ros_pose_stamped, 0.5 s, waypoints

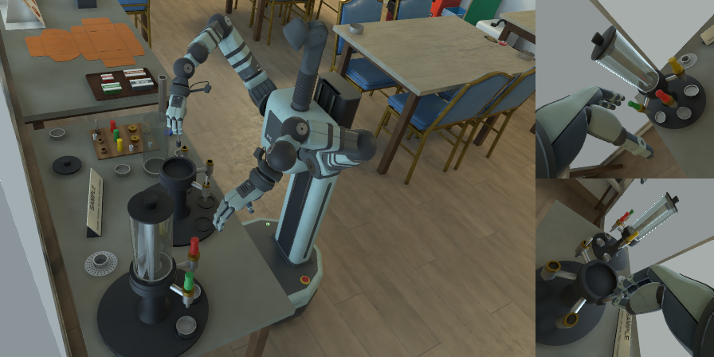R 470 -78 1053, 2 2 -100, 57 82 3, 0, tips 13 32 104, 20 46 106, 5 43 106, -8 35 51. L 501 400 1140, 0 -1 -100, -100 -6 0, 81, tips 13 10 103, 18 -89 104, 3 -89 105, -11 -90 102. Base. Camera 892 1029 1939, -45 -60 -66, -87 47 16
right_pose: {position: {x: 0.4696, y: -0.0782, z: 1.0534}, orientation: {x: 0.297, y: 0.955, z: 0.015, w: 0.006}}
right_gripper: {position: 0.0000}
right_thumb: {thumb_x: 0.0126, thumb_y: 0.0322, thumb_z: 0.1045}
right_index: {index_x: 0.0200, index_y: 0.0463, index_z: 0.1056}
right_middle: {middle_x: 0.0055, middle_y: 0.0427, middle_z: 0.1057}
right_ring: {ring_x: -0.0083, ring_y: 0.0347, ring_z: 0.0510}
left_pose: {position: {x: 0.5012, y: 0.4000, z: 1.1396}, orientation: {x: 0.726, y: -0.687, z: 0.001, w: 0.003}}
left_gripper: {position: 0.0806}
left_thumb: {thumb_x: 0.0126, thumb_y: 0.0103, thumb_z: 0.1033}
left_index: {index_x: 0.0178, index_y: -0.0890, index_z: 0.1043}
left_middle: {middle_x: 0.0034, middle_y: -0.0895, middle_z: 0.1053}
left_ring: {ring_x: -0.0106, ring_y: -0.0901, ring_z: 0.1021}
base: {forward: 0.0000, left: 0.0000, turn_left: 0.000}

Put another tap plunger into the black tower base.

right_pose: {position: {x: 0.3829, y: -0.0105, z: 1.0439}, orientation: {x: 0.177, y: 0.984, z: 0.021, w: 0.002}}
right_gripper: {position: 0.0005}
right_thumb: {thumb_x: 0.0131, thumb_y: 0.0366, thumb_z: 0.1034}
right_index: {index_x: 0.0191, index_y: 0.0424, index_z: 0.1043}
right_middle: {middle_x: 0.0055, middle_y: 0.0423, middle_z: 0.1056}
right_ring: {ring_x: -0.0083, ring_y: 0.0347, ring_z: 0.0509}
left_pose: {position: {x: 0.5013, y: 0.3999, z: 1.1397}, orientation: {x: 0.726, y: -0.687, z: 0.002, w: 0.002}}
base: {forward: 0.0001, left: 0.0000, turn_left: 0.000}
